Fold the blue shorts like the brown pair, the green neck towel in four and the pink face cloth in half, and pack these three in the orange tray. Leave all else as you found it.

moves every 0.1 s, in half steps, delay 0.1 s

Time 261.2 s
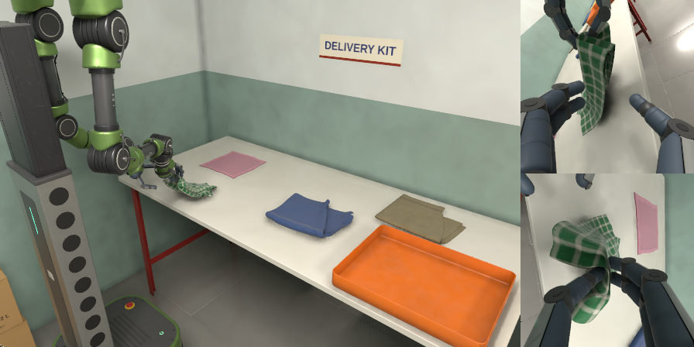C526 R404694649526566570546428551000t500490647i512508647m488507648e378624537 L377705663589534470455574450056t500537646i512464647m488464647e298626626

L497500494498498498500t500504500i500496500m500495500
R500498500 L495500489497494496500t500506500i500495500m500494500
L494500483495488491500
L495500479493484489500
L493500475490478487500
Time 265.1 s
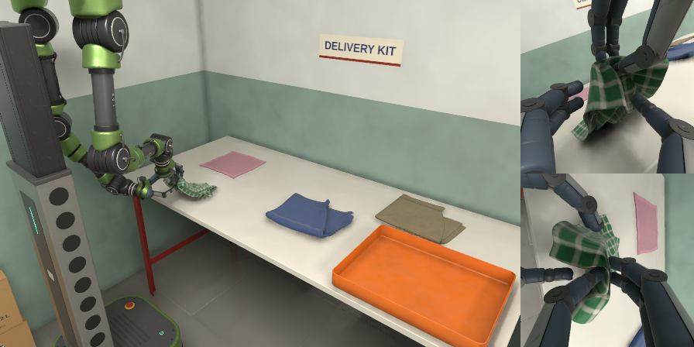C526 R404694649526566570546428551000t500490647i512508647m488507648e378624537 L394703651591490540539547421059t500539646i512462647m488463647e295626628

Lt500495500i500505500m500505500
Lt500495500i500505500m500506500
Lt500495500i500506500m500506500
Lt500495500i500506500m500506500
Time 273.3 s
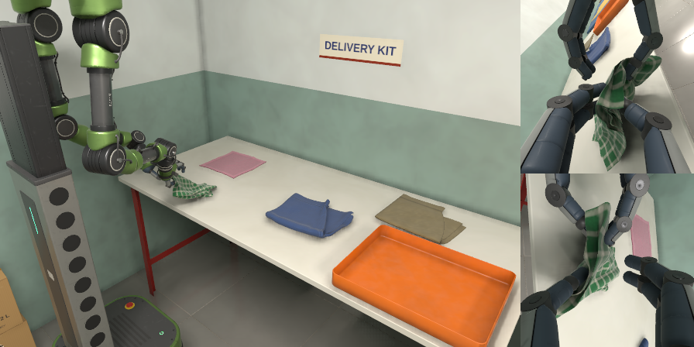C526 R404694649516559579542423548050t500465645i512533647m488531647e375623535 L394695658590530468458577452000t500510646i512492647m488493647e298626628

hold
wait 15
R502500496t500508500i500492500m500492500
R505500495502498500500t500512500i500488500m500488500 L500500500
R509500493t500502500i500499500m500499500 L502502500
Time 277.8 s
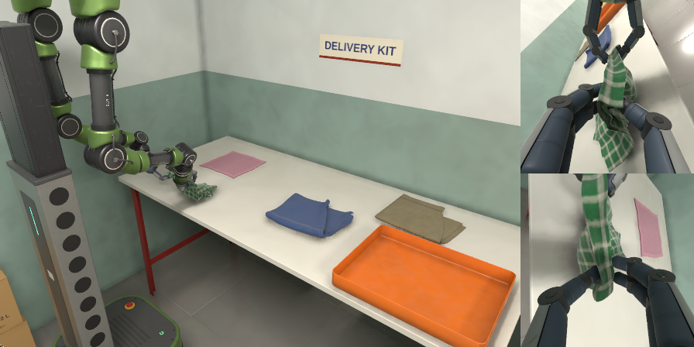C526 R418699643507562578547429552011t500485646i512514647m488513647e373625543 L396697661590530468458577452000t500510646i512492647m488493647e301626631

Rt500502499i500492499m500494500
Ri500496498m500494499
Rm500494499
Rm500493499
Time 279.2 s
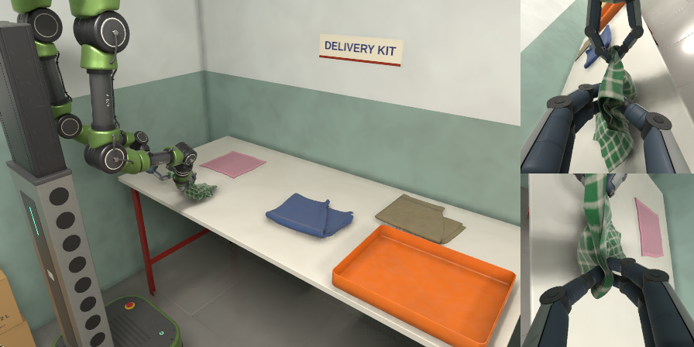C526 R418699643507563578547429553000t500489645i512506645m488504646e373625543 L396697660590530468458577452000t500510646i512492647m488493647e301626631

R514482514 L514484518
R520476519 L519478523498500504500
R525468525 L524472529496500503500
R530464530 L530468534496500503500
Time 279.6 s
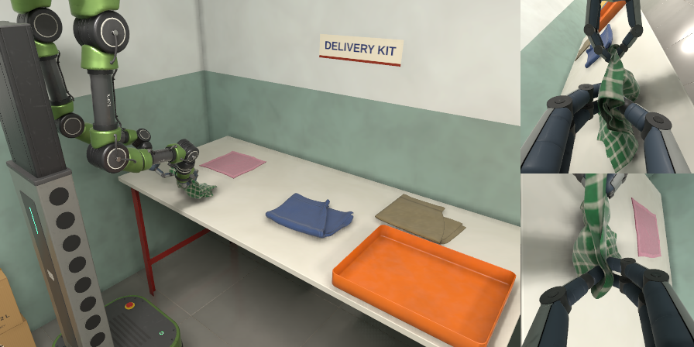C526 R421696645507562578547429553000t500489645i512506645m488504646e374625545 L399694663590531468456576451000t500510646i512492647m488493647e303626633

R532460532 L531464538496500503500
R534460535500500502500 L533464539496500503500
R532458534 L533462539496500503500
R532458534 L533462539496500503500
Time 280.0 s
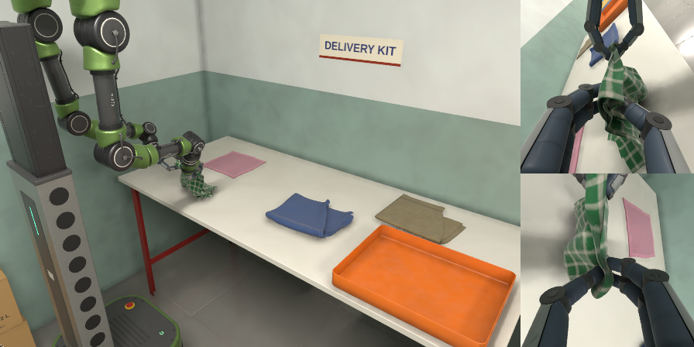C526 R426690651506563578548430553000t500489645i512506645m488504646e378626550 L405689670589532467455573449000t500510646i512492647m488493647e308626638

R532458532 L531460538496500503500
R532458532498498500500 L532462536496500503500
R532456532 L532460536496500503500
R532456534 L532460536498500504500
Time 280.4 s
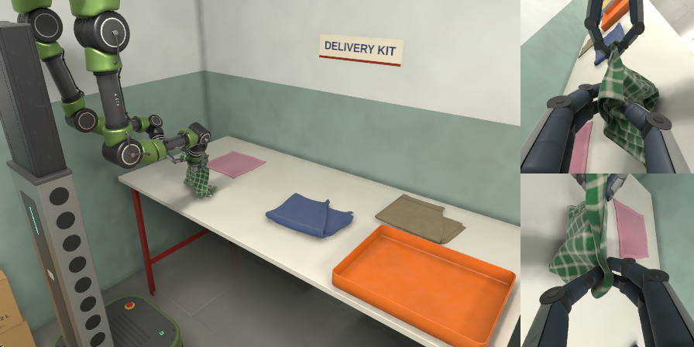C526 R432683657506563577548430554000t500489645i512506645m488504646e382626556 L411682676588533466453571447000t500510646i512492647m488493647e313624644

R532458532 L532458536
R532458534500500502500 L530460536498500502500
R532456532 L530458534
R532456532 L530458534
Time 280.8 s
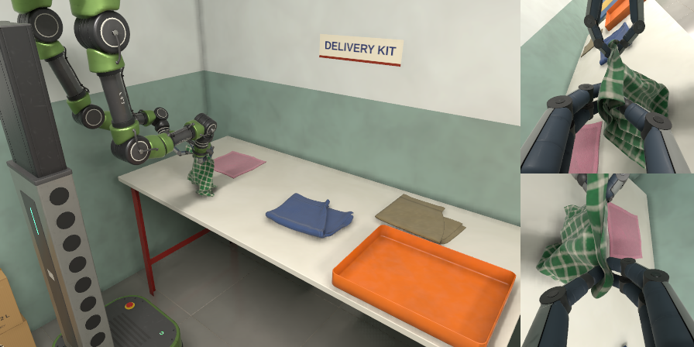C526 R437676663505564577548431554000t500489645i512506645m488504646e387626562 L416676683588534466452569446000t500510646i512492647m488493647e318623649

R532456532498500500500 L530458534
R530456532 L530456534500502502500
R530456532498500502500 L530456534
R530456532 L530456534498500502500
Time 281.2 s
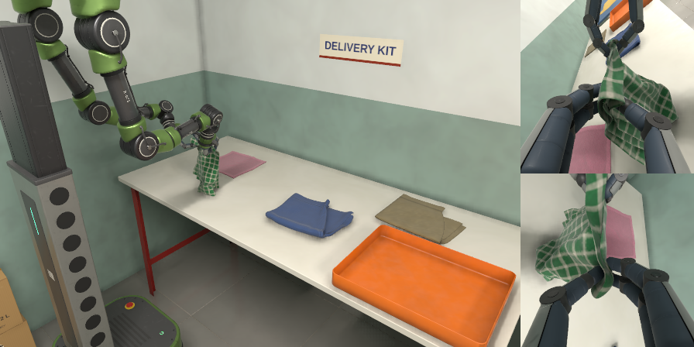C526 R443669669505564576548431555000t500489645i512506645m488504646e393625569 L422669689587534465452569446000t500510646i512492647m488493647e323620655

R532454532 L528454534
R530454532 L528454534
R530454530 L528454532
R528456530 L528454532
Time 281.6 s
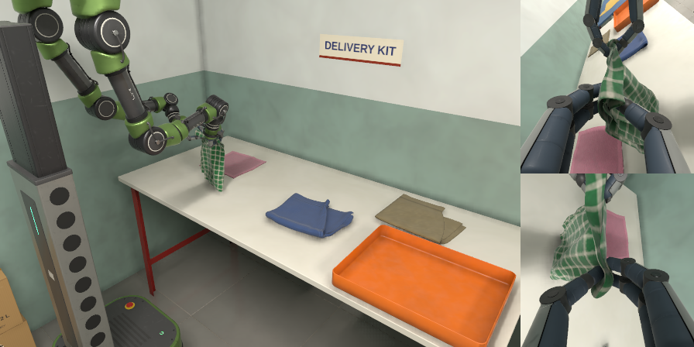C526 R448661675505565576549432555000t500489645i512506645m488504646e398623575 L427661695587534465451568445000t500510646i512492647m488493647e328617660

R527458528498500502500 L525458527500500502500
R523462525 L521464525
R518470518 L516470518
R513478512 L510476513
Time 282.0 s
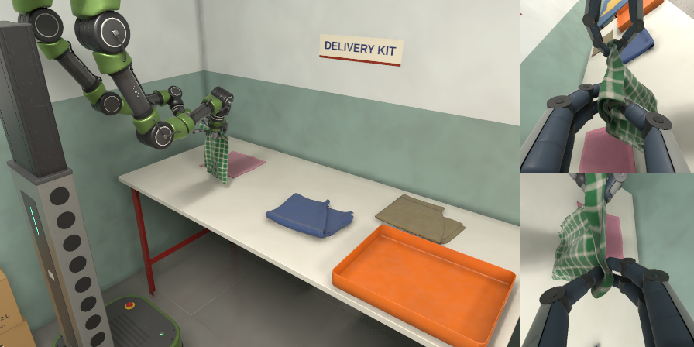C526 R453655680504566575549433556000t500489645i512506645m488504646e404620582 L432655700587535465451567445000t500510646i512492647m488493647e333613665

R507486507
L500492502
hold
hold
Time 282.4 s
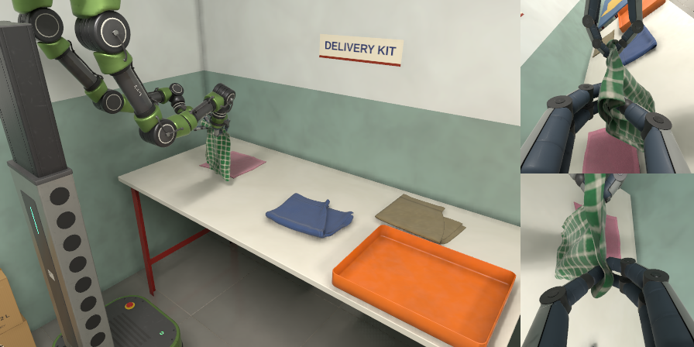C526 R454653682504566575549433556000t500489645i512506645m488504646e406619584 L433653701587535465451567445000t500510646i512492647m488493647e334612667

hold
hold
hold
hold
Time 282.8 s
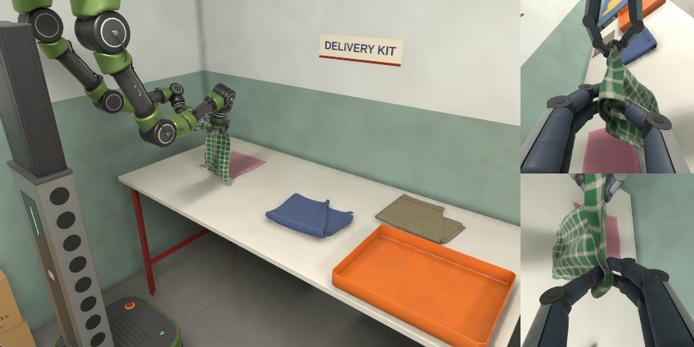C526 R454653682504566575549433556000t500489645i512506645m488504646e406619584 L433653701587535465451567445000t500510646i512492647m488493647e334612667

R499498496
hold
hold
hold
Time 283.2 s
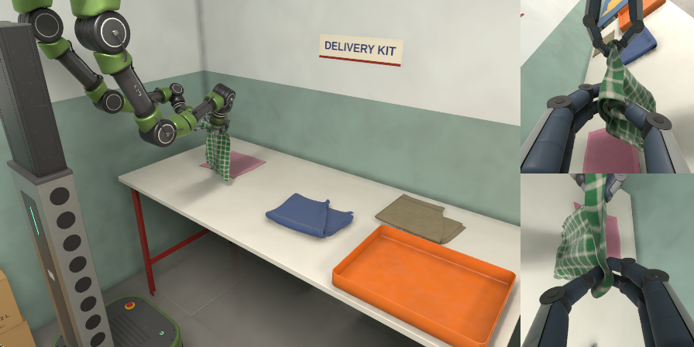C526 R454653682504566575549433556000t500489645i512506645m488504646e406619584 L433653701587535465451567445000t500510646i512492647m488493647e334612667

hold
hold
R498498498
hold
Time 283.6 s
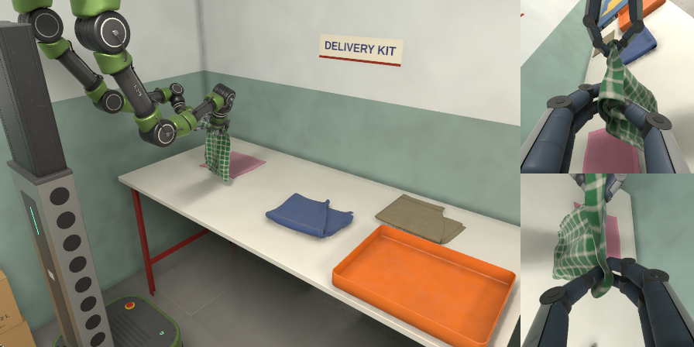C526 R454653682504566575549433556000t500489645i512506645m488504646e406619584 L433653701587535465451567445000t500510646i512492647m488493647e334612667

hold
hold
hold
hold
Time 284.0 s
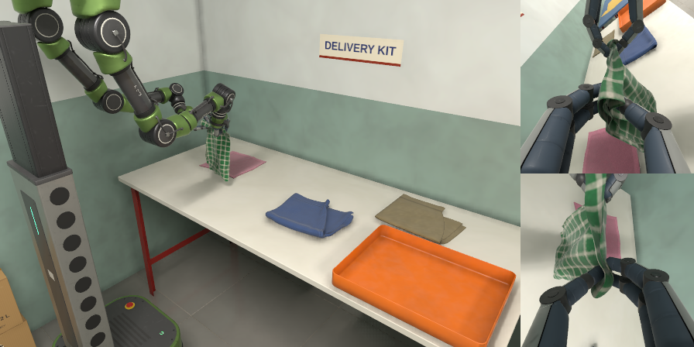C526 R454653682504566575549433556000t500489645i512506645m488504646e406619584 L433653701587535465451567445000t500510646i512492647m488493647e334612667

hold
hold
hold
hold
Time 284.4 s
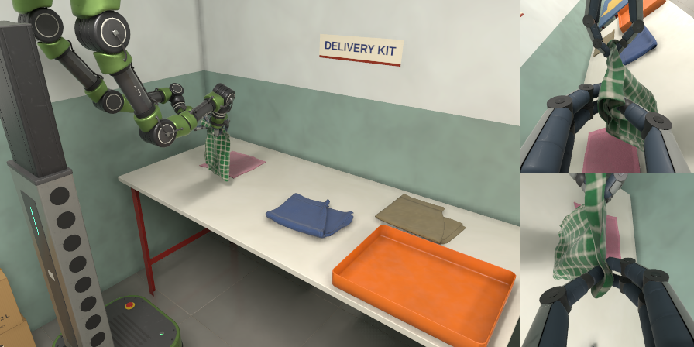C526 R454653682504566575549433556000t500489645i512506645m488504646e406619584 L433653701587535465451567445000t500510646i512492647m488493647e334612667

R498504498 L496504498
R499512496 L496512498
R497524494 L495522495
R495532493 L493530495
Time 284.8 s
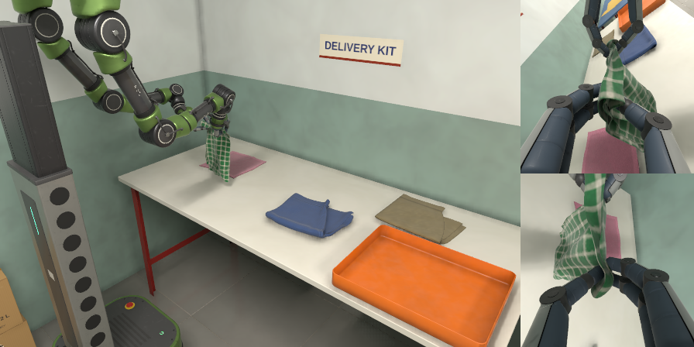C526 R454654682504566575549433556000t500489645i512506645m488504646e405619584 L433654701587535465451567445000t500510646i512492647m488493647e334612667

R491540491 L491538493
R487546488 L487546490
R484548484 L484548486
R482548480502500498500 L480548481500500498500
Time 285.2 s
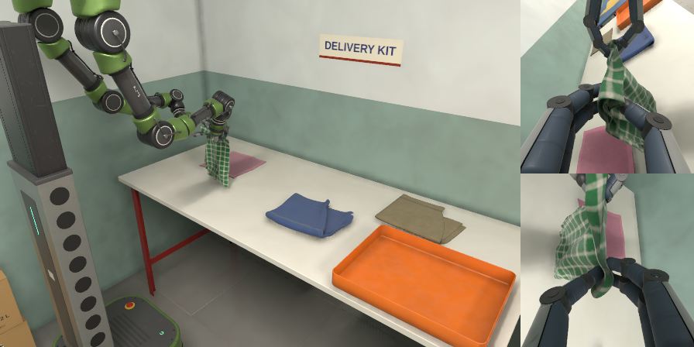C526 R453661681504566575549433556000t500489645i512506645m488504646e404620582 L432661700587535465451567445000t500510646i512492647m488493647e334612667

R479544477 L477546477
R475542473 L473544474
R474540470502500498500 L471540472502500498500
R472538468 L469538472
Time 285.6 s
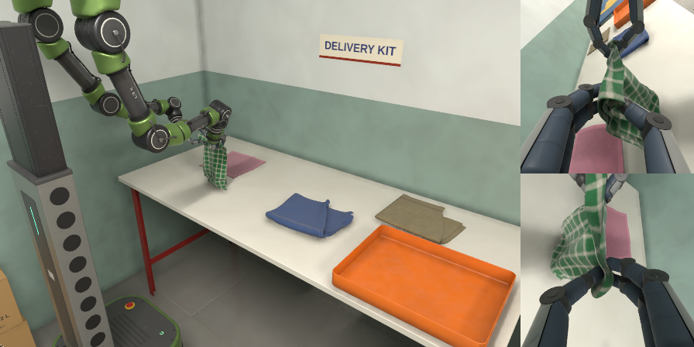C526 R449669677504565576549432555000t500489645i512506645m488504646e401622578 L428669696587534465451568445000t500510646i512492647m488493647e332614664

R470536468 L470534470
R470532468 L468532468
R468532466500500498500 L466532467502500498500
R468532464 L466532465
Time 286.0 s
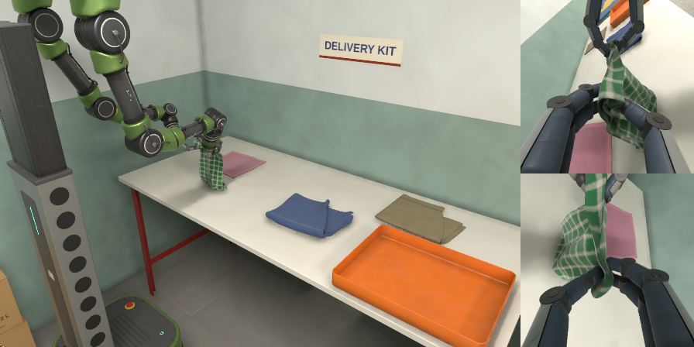C526 R444675672505564576549432554000t500489645i512506645m488504646e396624573 L423675691587534465452568445000t500510646i512492647m488493647e328617660

R466530463502500498500 L466530467
R466530463 L466530465
R466530463502500498500 L464530465
R468530466 L466528465502500498500
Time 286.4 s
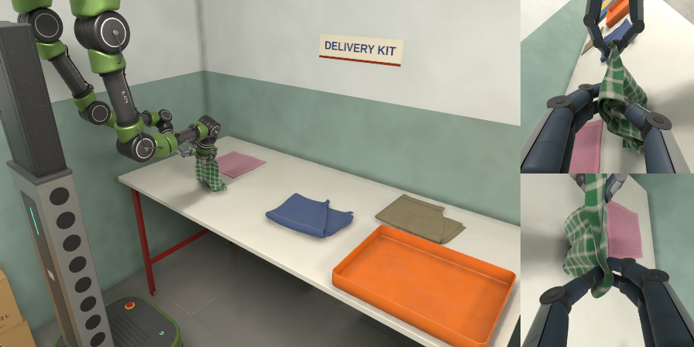C526 R439681666506564577548431554000t500489645i512506645m488504646e391625566 L418681685588534466452569446000t500510646i512492647m488493647e323620655

R468530466 L466530465
R466530463 L466530467
R466530463502498498500 L466530467
R468532466 L466532467502500498500
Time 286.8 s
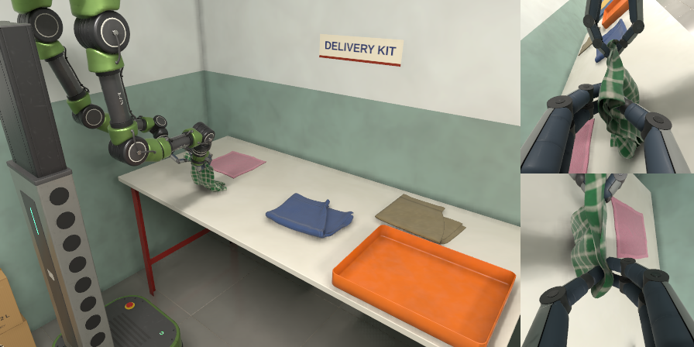C526 R434686660506563577548430553000t500489645i512506645m488504646e386626560 L413686680588533466453570447000t500510646i512492647m488493647e318623649

R470534466502500498500 L468532468
R470534468 L468534468
R470536466502500498500 L468534470502500498500
R470536468 L468536470
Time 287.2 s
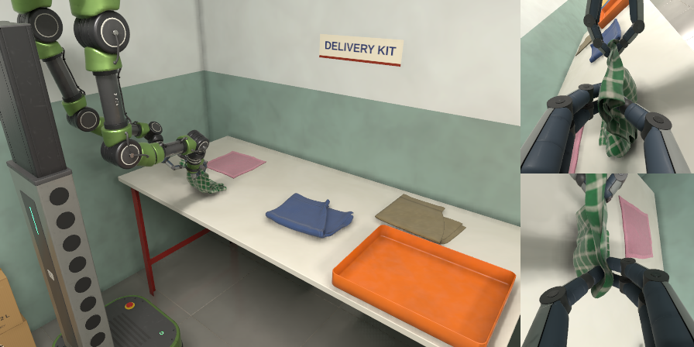C526 R429692655507562578547429552000t500489645i512506645m488504646e381626555 L407692674588533466453571447000t500510646i512492647m488493647e314624645

R470536466 L468536470502500498500
R470536468502500498500 L470536468
R470536466 L470536470502500498500
R472536468502500498500 L468536468
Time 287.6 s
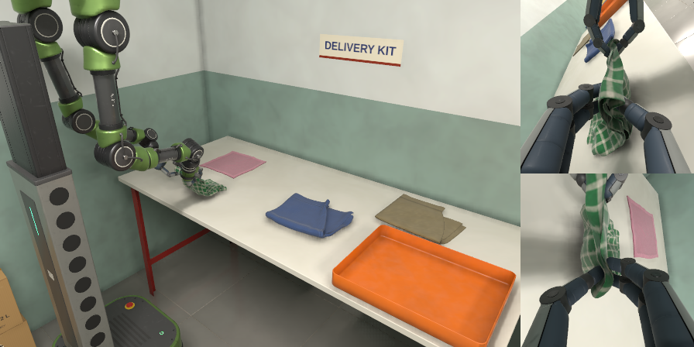C526 R424698650507561579546428552000t500489645i512506645m488504646e378626550 L403698669589532467454572448000t500510646i512492647m488493647e311625642

R470536466502500498500 L470534470502500498500
R470536468 L468534468502500498500
R470536466502500498500 L470536470502500498500
R472536468 L468536470
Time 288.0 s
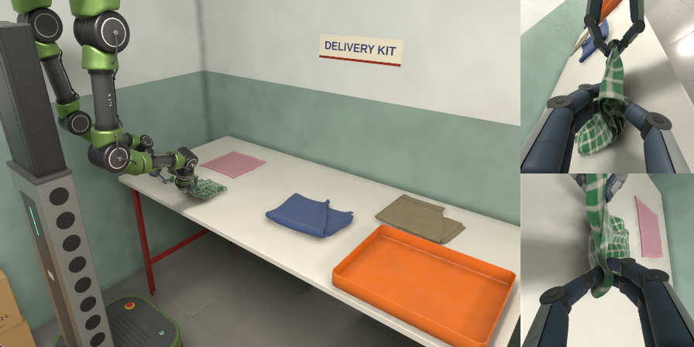C526 R419704645508560579546427551000t500489645i512506645m488504646e375625546 L398705664589532467455573449000t500510646i512492647m488493647e308626639

R470536466502500496500 L470536470502500498500
R470536468 L468536468
R470536468 L468536470504500499500
R470538468502500498500 L468536470
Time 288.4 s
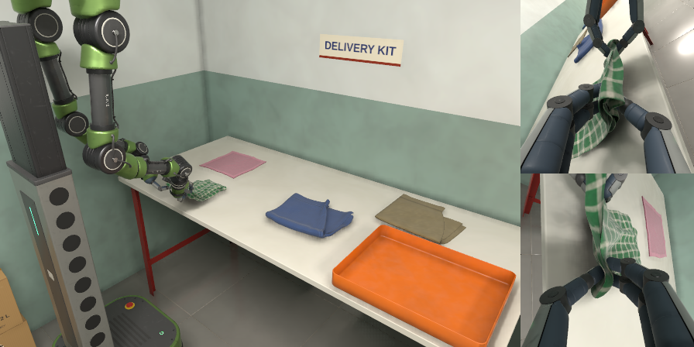C526 R414711640509559580545426550000t500489645i512506645m488504646e372624542 L393711659589531467456574450000t500510646i512492647m488493647e306626636

R470538468502500496500 L468536470504502497500
R470536468 L470536470
R474532470502498496500 L471534474502500496500
R477528475 L475530477502500498500
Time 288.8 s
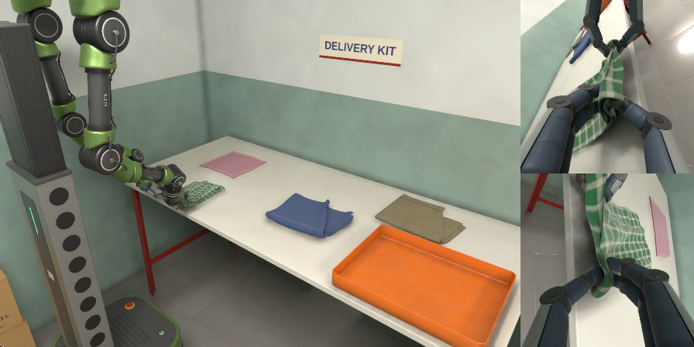C526 R409717634510558581543424549000t500489645i512506645m488504646e371624539 L388717654590531468456576451000t500510646i512492647m488493647e305626635

R482522480502500498500 L480524481502500498500
R486518484 L486516486
R491510489502500500500 L491508493
hold
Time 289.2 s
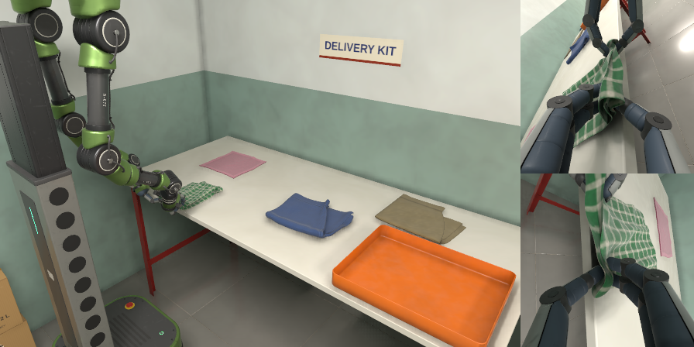C526 R406721631510557582543423548000t500489645i512506645m488504646e370623537 L385721651590530468457577452000t500510646i512492647m488493647e304626634

hold
hold
R502494500 L500494502502500498500
R504488502 L501488504507500495500
R507480507 L505478507509500491500
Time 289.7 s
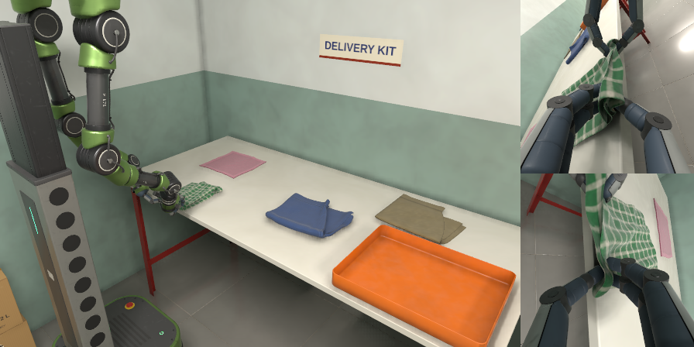C526 R406721631510556582543423548000t500489645i512506645m488504646e370623537 L385721650590530468457577452000t500510646i512492647m488493647e304626634

R509472509 L509470509514500488500
R515464512 L512464514516500486500
R516458514 L514458516518500482500
R520456519 L516456518521500480500
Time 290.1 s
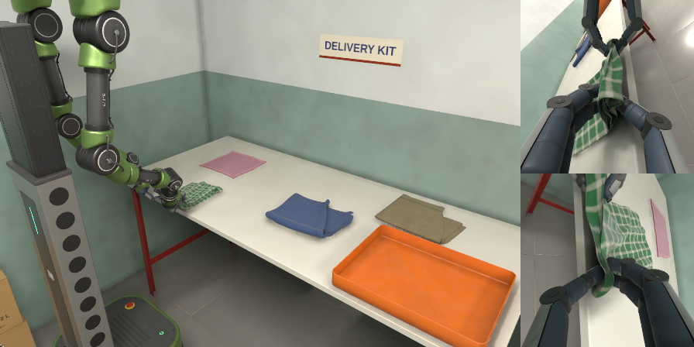C526 R407717633510557582543423548000t500489645i512506645m488504646e369623537 L386717652592527470462582458000t500510646i512492647m488493647e301626631

R520454521 L518456520521500480500
R521456523 L519456523518500482500
R523456523 L521458523516500486500
R523458525 L523458523516500486500
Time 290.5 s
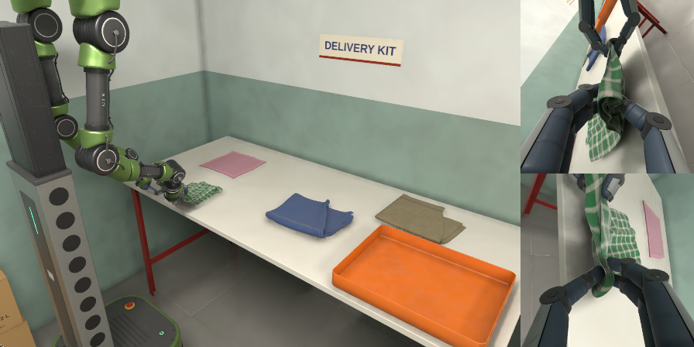C526 R410710636510557582543423548000t500489645i512506645m488504646e369623537 L389710655594520473471590467000t500510646i512492648m488493647e298626628

R525458525 L523458525516500486500
R525460525 L523458525514500486500
R525460525 L523460525514500488500
R525460525 L525462525514500488500
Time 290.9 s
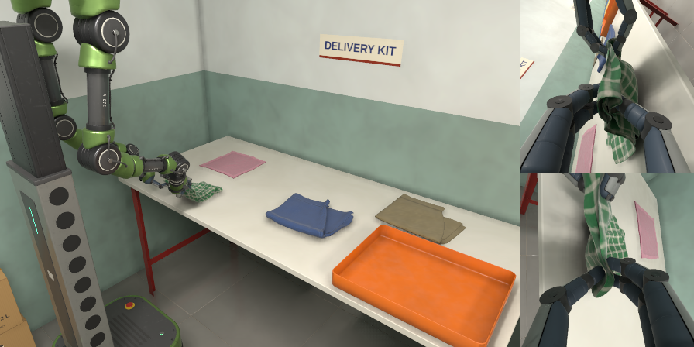C526 R414703640510557582543423548000t500489645i512506645m488504646e370624539 L393703659595515474478595476000t500510646i512492648m488493647e297626627

R525462525 L525464525514500488500
R523468523 L523468525512500487500
R522472521 L519472523511500489500
R516478518 L516478518509500493500
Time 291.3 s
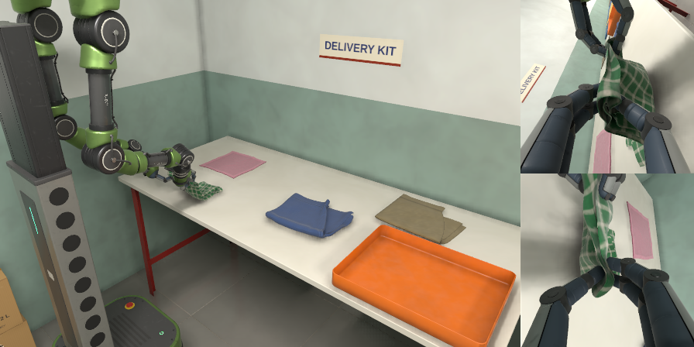C526 R418697645510557582543423548000t500489645i512506645m488504646e372624542 L398697664596511475485597483000t500510646i512492648m488493647e298626627

R511484511 L510484513507500495500
R505490507 L505490507
hold
hold
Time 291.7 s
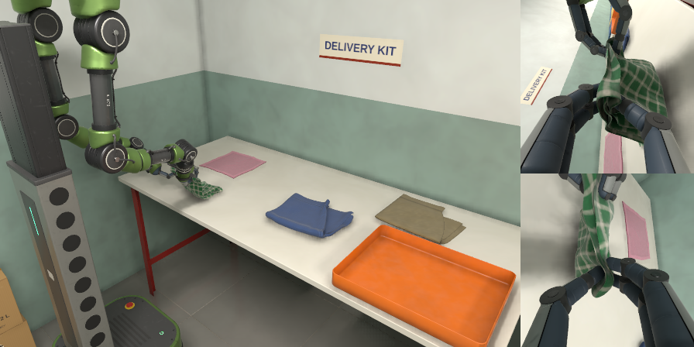C526 R421694647510557582543423548000t500489645i512506645m488504646e373625544 L400694666597508476488598487000t500510646i512492648m488493647e299626628

hold
L498498498t500471483i500523488m500523488
L500494500t500480489i500515492m500515492
L500492500t500497496i500499497m500499497
L500492500t500510499i500488499m500487499
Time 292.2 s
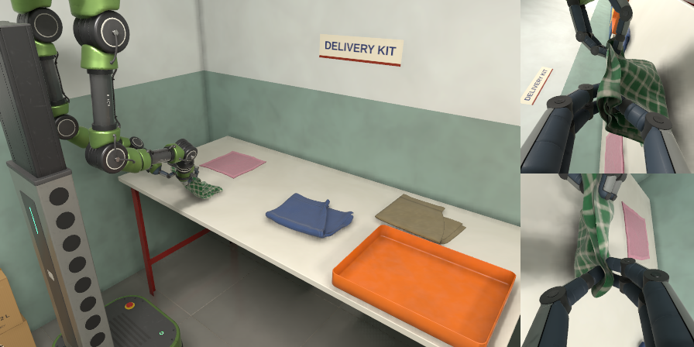C526 R421694648510557582543423548000t500489645i512506645m488504646e373625544 L400694667597508476488598487001t500510646i512492647m488493647e299626628

L500492498t500513500i500487500m500485500
L500490498t500514501i500487500m500486501
L500490498t500506500i500494500m500494500
L502492498t500501500i500499500m500499500
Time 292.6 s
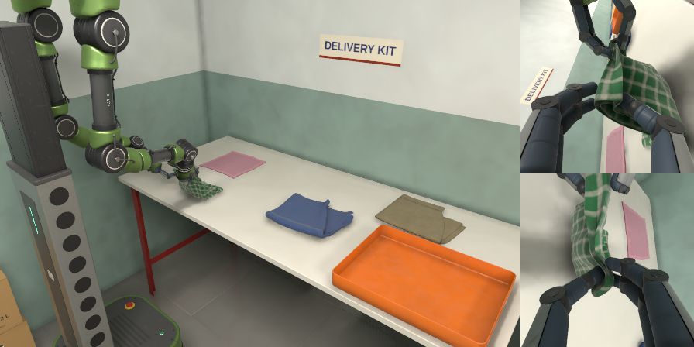C526 R421694648510557582543423548000t500489645i512506645m488504646e373625544 L401692667597508476488599487027t500523645i512479646m488479647e298626628

L502492498
L502492500
hold
hold
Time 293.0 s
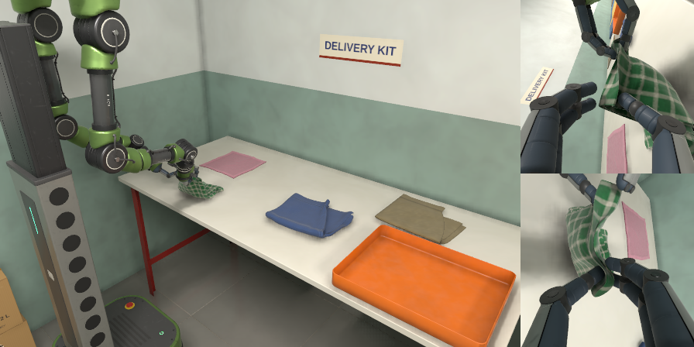C526 R421694648510557582543423548000t500489645i512506645m488504646e373625544 L401691667597508476488598487027t500523645i512479647m488479647e298626628

hold
L498498498
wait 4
L500498500498500502500t500507500i500493500m500493500
L500498500493500505500t500514500i500485500m500485500
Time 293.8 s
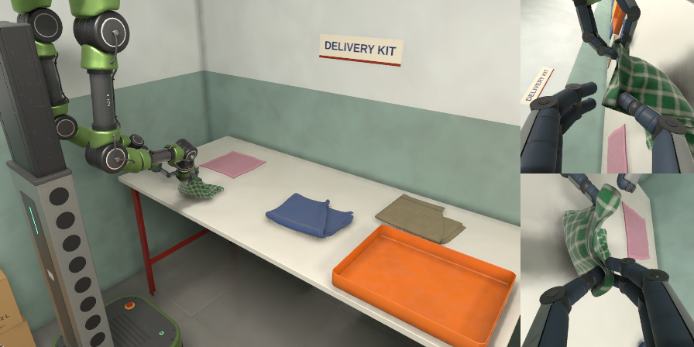C526 R421694648510557582543423548000t500489645i512506645m488504646e373625544 L401691667597508476488599487027t500523645i512479647m488479647e298626628

L502498502489500511500t500513500
L502500502484500514500
L503500504480500518500
L503502504475500521500
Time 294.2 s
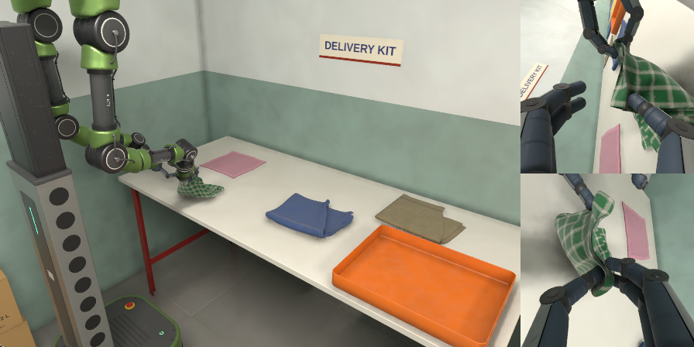C526 R421694648510557582543423548000t500489645i512506645m488504646e373625544 L402691667596512475482596480054t500536645i512465647m488465647e299626629

L503502504475500523500
L503502506473500525500
L503502504473500525500
L505502505473500525500
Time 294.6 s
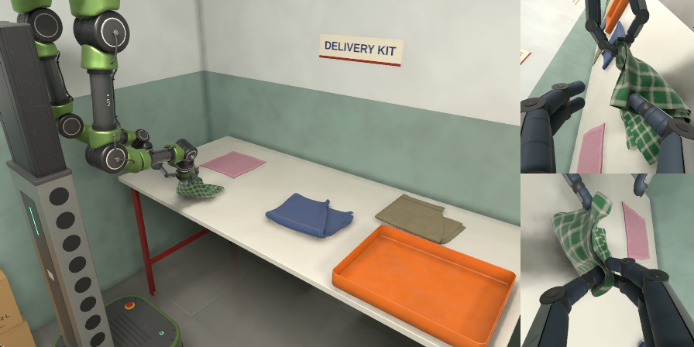C526 R421694648510557582543423548000t500489645i512506645m488504646e373625544 L402692668594521473470589466055t500537645i512464647m488464647e302626632

L505504505475500525500
L505504505475502525500
L503504504473502525500
L505506505473500523500
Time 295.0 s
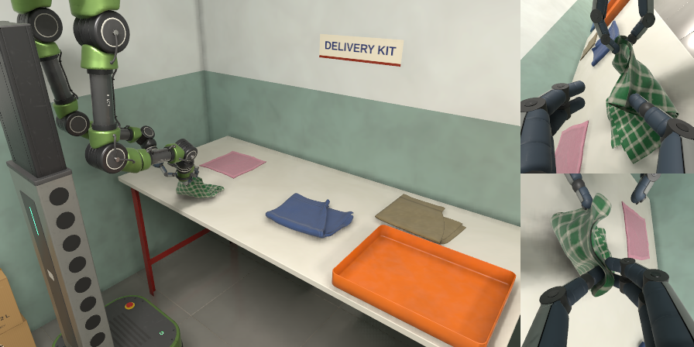C526 R421694648510557582543423548000t500489645i512506645m488504646e373625544 L403693669590530469458577453055t500537645i512464647m488464647e307626637

L505508505473500523500
L506508503473500525500
L506508503473500525500
L504508502475500525500
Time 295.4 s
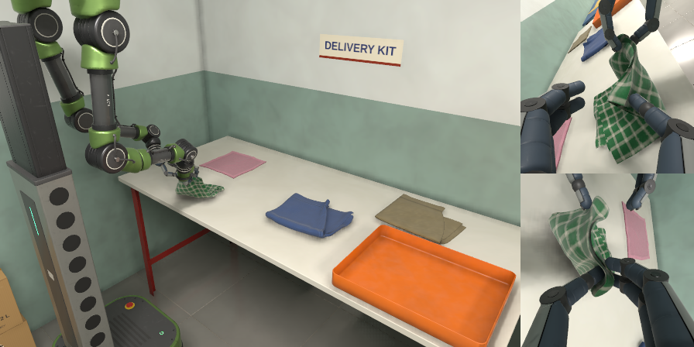C526 R421694648510557582543423548000t500489645i512506645m488504646e373625544 L404695670585537463448562441055t500537645i512464647m488464647e313624643

L504510502477500521500
L504508502479502520500
L504506501484502514500
L502504500489500511500
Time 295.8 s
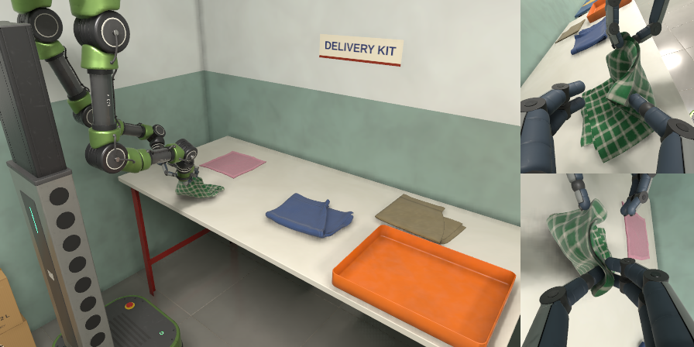C526 R421694648510557582543423548000t500489645i512506645m488504646e373625544 L405696671580542458441546434056t500537645i512464647m488464647e319622650

L500502498493500507500
hold
hold
hold
